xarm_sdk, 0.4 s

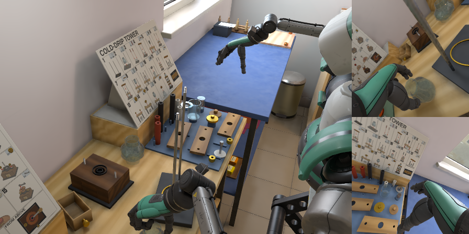R 430 -476 1040, 5 16 -99, 97 -25 1, 96, tips 15 -12 123, 21 106 124, 4 106 125, -13 107 122, -28 104 102. L 423 233 865, 0 13 -99, -100 0 0, 64, tips 15 -8 124, 24 -87 126, 6 -86 125, -10 -40 66, -21 -39 60. Base. Camera 186 704 1565, 31 -78 -55, -92 -40 4
right.set_servo_cartesian([429.8, -476.0, 1039.6, 179.3, -9.7, 75.3])
right.set_gripper_position(850)
right.move_thumb(14.9, -12.0, 123.1)
right.move_index(21.1, 105.7, 124.2)
right.move_middle(4.0, 106.3, 125.3)
right.move_ring(-12.5, 106.7, 121.6)
right.move_little(-28.2, 104.4, 102.2)
left.set_servo_cartesian([423.0, 232.9, 865.1, 179.8, 7.6, -90.0])
left.set_gripper_position(563)
left.move_thumb(15.3, -7.7, 124.4)
left.move_index(23.8, -86.6, 125.6)
left.move_middle(6.3, -86.1, 125.3)
left.move_ring(-9.9, -40.3, 66.4)
left.move_little(-21.3, -39.3, 59.8)
base.move(0.0, 0.0, 0.0)

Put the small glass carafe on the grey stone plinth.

left.set_servo_cartesian([422.2, 233.0, 863.1, 179.7, 7.6, -90.0])
left.set_gripper_position(429)
left.move_thumb(15.4, -15.3, 124.4)
left.move_index(23.8, -79.5, 125.6)
left.move_middle(6.3, -77.4, 125.4)
left.move_ring(-10.2, -40.3, 66.7)
left.move_little(-20.7, -39.5, 59.5)
